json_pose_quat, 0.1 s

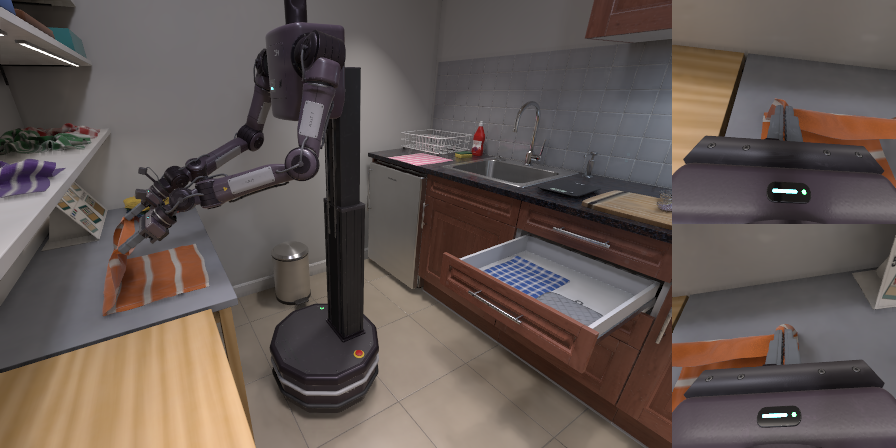R 661 -167 953, 84 1 -55, -1 -100 -4, 2. L 663 116 952, 84 -3 -55, -1 -100 3, 2. Base. Camera 520 1111 1356, -43 -81 -39, -88 48 -2
{"right": {"position": [0.661, -0.167, 0.953], "rotation": [0.015, -0.880, 0.013, -0.475], "gripper": 0.002}, "left": {"position": [0.663, 0.116, 0.952], "rotation": [0.017, 0.880, 0.004, 0.475], "gripper": 0.002}, "base": [0.000, 0.000, 0.000]}

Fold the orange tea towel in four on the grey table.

{"right": {"position": [0.635, -0.167, 0.934], "rotation": [0.013, -0.882, 0.012, -0.470], "gripper": 0.000}, "left": {"position": [0.638, 0.117, 0.934], "rotation": [0.017, 0.883, 0.004, 0.470], "gripper": 0.001}}
